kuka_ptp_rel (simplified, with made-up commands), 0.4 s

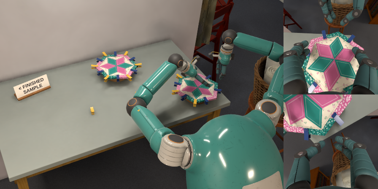R joints 128 88 -83 102 107 -94 71, 514 -308 915, 1 0 -100, 88 -47 0, 25, tips 0 -23 146, 12 19 147, -12 19 147. L joints 107 27 -46 84 86 -68 73, 531 -193 920, 2 -73 -68, -100 -1 -2, 115, tips 0 67 146, 12 -65 147, -12 -65 147. Torso joints 324. Base. Camera -693 833 2182, 65 -36 -67, -45 -89 5

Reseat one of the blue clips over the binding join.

R: PTP_REL {A1 -0.72, A2 -2.03, A3 0.16, A4 -4.33, A5 -1.03, A6 -0.51, A7 -5.88}
R: GRIP(10.3)
R: SET_thumb({thumb_x 0.0, thumb_y 5.3, thumb_z -1.6})
R: SET_index({index_x 0.0, index_y -2.9, index_z -0.5})
R: SET_middle({middle_x 0.0, middle_y -2.8, middle_z -0.5})
L: PTP_REL {A1 1.70, A2 -2.13, A3 0.65, A4 -6.21, A5 4.20, A6 -3.22, A7 -9.75}
L: GRIP(114.6)
